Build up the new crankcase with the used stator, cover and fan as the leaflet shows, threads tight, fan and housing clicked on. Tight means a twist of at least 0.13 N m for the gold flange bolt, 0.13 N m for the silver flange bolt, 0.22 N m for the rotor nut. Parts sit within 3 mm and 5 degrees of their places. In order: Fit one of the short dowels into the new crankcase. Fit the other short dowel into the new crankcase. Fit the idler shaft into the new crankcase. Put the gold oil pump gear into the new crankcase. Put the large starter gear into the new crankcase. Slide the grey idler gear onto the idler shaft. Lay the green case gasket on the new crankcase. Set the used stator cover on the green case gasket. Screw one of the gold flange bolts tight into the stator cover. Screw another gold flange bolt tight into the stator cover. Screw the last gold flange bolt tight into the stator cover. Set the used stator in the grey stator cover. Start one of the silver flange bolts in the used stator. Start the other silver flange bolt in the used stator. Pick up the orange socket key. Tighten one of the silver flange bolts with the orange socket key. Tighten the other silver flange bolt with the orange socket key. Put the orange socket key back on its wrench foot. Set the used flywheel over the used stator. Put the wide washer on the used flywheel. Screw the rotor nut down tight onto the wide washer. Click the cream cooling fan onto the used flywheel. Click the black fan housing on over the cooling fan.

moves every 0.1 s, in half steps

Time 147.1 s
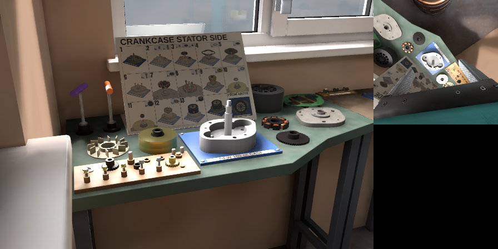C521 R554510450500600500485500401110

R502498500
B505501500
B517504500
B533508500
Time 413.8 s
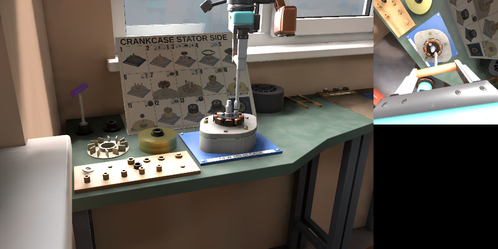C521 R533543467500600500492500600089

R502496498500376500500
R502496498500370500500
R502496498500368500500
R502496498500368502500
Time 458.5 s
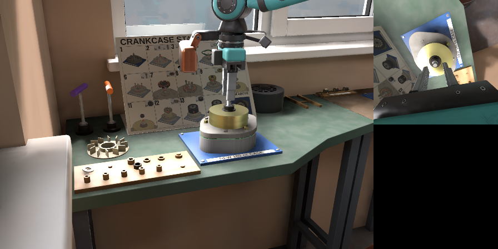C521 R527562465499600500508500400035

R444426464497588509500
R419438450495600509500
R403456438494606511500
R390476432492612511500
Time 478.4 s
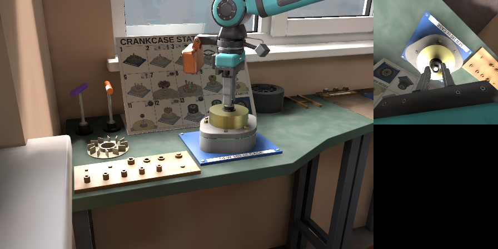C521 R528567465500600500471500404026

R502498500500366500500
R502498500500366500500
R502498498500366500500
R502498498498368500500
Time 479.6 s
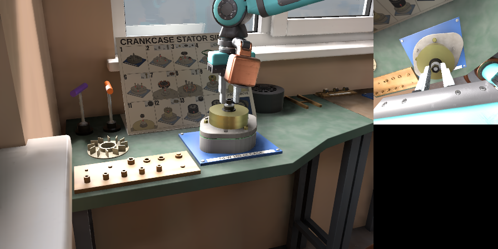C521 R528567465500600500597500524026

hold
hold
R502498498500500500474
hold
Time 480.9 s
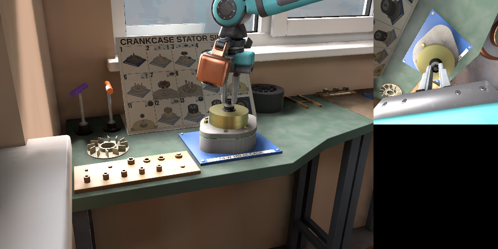C521 R528567465500600500588500452016

R502498500502634500500
R502498500502634500500
R502498500500634500500
R502498500500634500500
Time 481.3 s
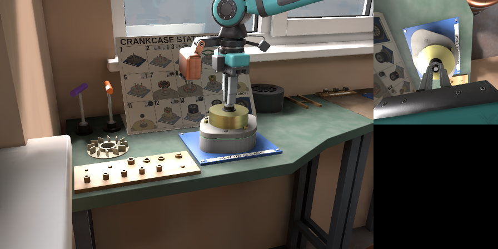C521 R528567465500600500524500403016

R502498500502634500500
R502498500502634500500
R502498500502634500500
R502498500500632500500
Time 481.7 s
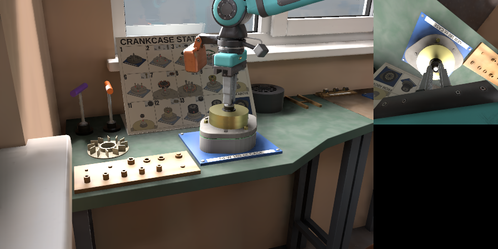C521 R528567465500600500444500417016

R502496500500632500500
R502496500500634500500
R502496500500634500500
R502496500500634500500
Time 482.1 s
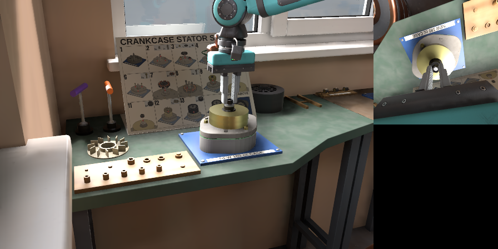C521 R528567465500600500401500486016

R502496500500634500500
R502496500500634500500
R502496500500634500500
R502496500500632500500
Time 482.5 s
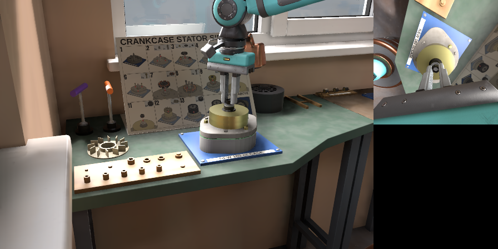C521 R528567465500600500423500564016

R502496500500632500500
R502496500500632500500
R502496500500624500500
R502496500500608500500
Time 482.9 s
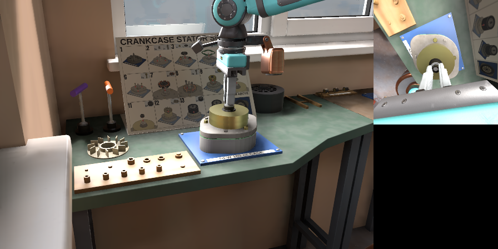C521 R528567465500600500494500600016

R502496500500570500500
hold
hold
R502496500500502500500
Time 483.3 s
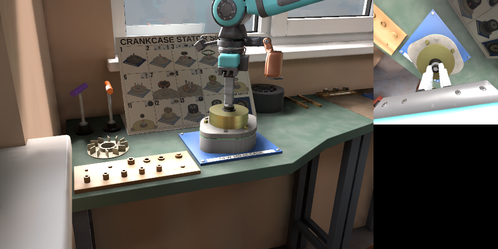C521 R528567465500600500525500597016

hold
hold
R502496500500500500510
hold
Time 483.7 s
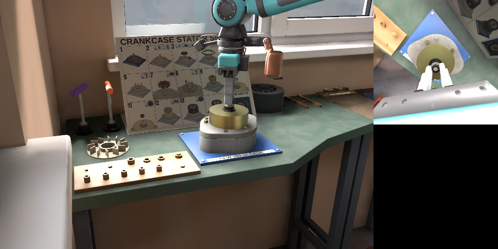C521 R528567465500600500525500597026

R502496500500494500500
R502498498500472500500
R502498498500442500500
R502498498500408500500
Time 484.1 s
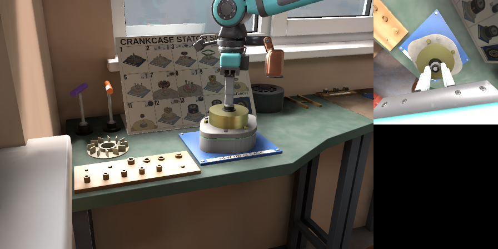C521 R528567466500600500510500599026

R502498498500384500500
R502498500500372500500
R502498500500366500500
R502498500500366500500
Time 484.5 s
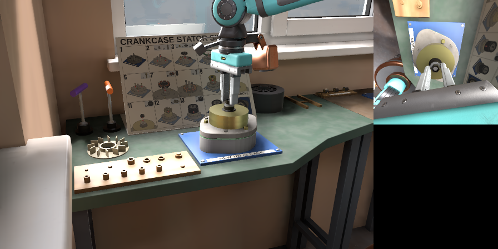C521 R528567466500600500439500579026

R502498498500366500500
R502496498500366500500
R502496498500366502500
R502496498500366502500
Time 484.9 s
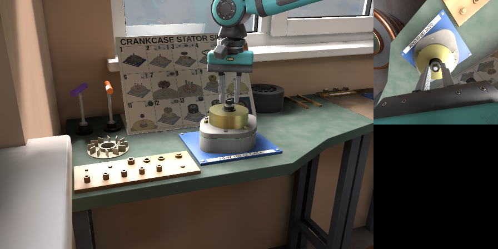C521 R528567466501600500400501508026

R502498498500368502500
R502498498500368500500
R502498500500366500500
R502498500500366500500
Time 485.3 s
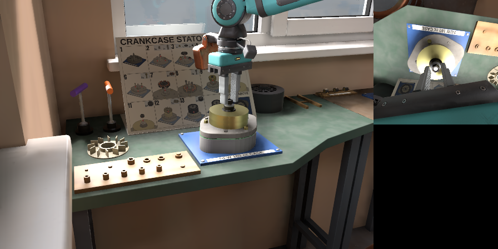C521 R528567465501600500427500432026

R502498500500366502500
R502498498500366502500
R502496498500366500500
R502496500500368500500
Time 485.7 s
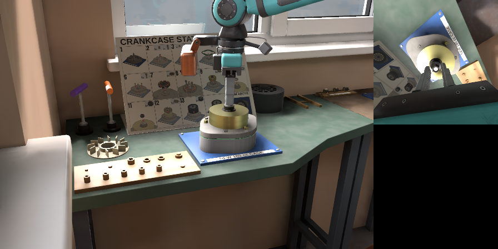C521 R528567465500600500502500400026

R502498500500368500500
R502498500500366500500
R502498498500366500500
R502498498500366500500
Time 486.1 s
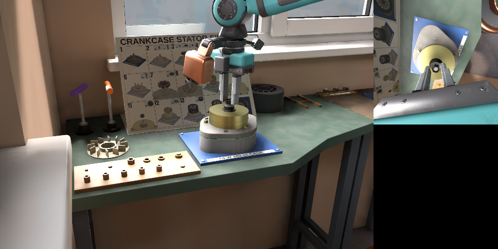C521 R528567465500600501575500434026

R502498500500370500500
R502498500500384498500
R502498500500404498500
R500498498500428498500
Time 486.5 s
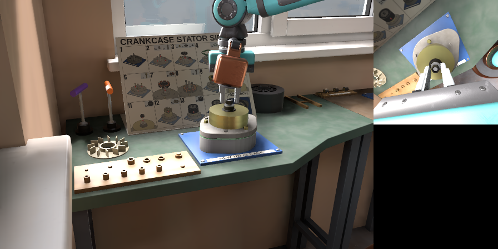C521 R528567466500600500600500502026

R502498498500446500500
R502498498500468500500
hold
hold
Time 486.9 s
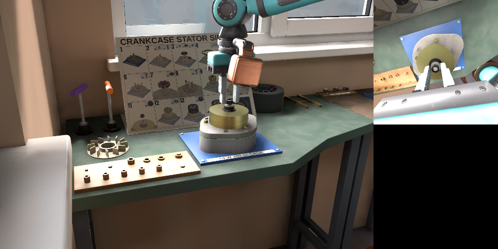C521 R528567465500600500596500527026

R502498500500500500474
hold
hold
hold
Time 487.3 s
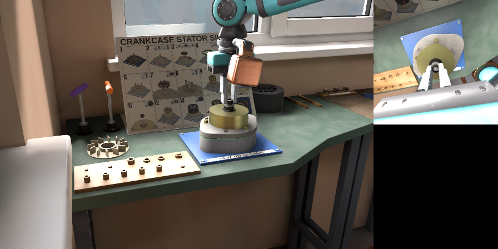C521 R528567465500600500596500527016

R502498500500506500500
R502498500500536500500
R502498500500572500500
R502498500500606500500
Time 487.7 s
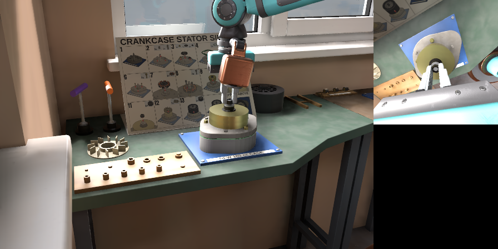C521 R528567465500600500600500500016

R502498500500624500500
R502498500500632502500
R502498500500634502500
R502498500502634502500
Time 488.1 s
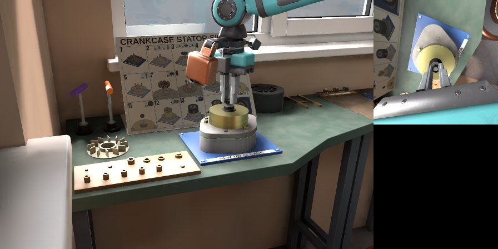C521 R528567465500600500569500427016

R502498500502634500500
R502498500502632500500
R502498500500632500500
R502498500500634500500
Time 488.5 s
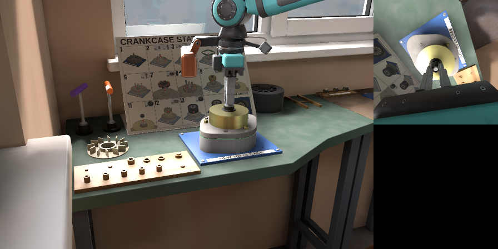C521 R528567465500600500493500400016

R502498500502634500500
R502498500502634500500
R502498500502632500500
R502498500500634500500
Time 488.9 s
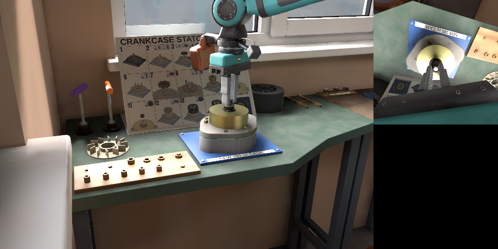C521 R528567465500600500421500438016

R502498500500634500500
R502498500500634500500
R502496500500632500500
R502496500500632500500
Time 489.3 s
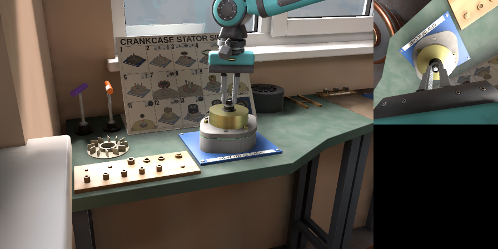C521 R528567465500600500401500517016

R502496500500634500500
R502496500500634500500
R502496500500634500500
R502496500500634500500
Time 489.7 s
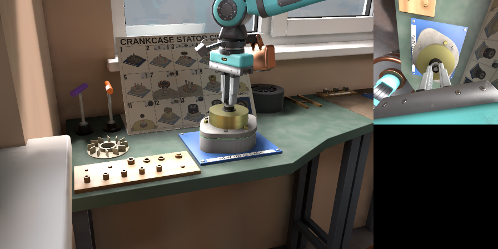C521 R528567465500600500447500585016

R502496500500632500500
R502496500500622500500
R502496500500606500500
R502496500500570500500
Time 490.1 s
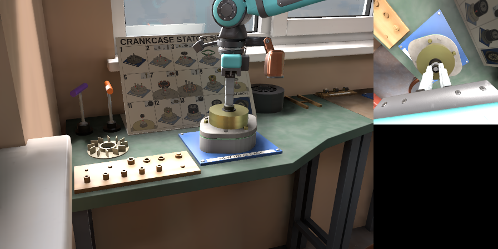C521 R528567465500600500517500599016

R502496500500534500500
hold
hold
hold
R502496500500500500510
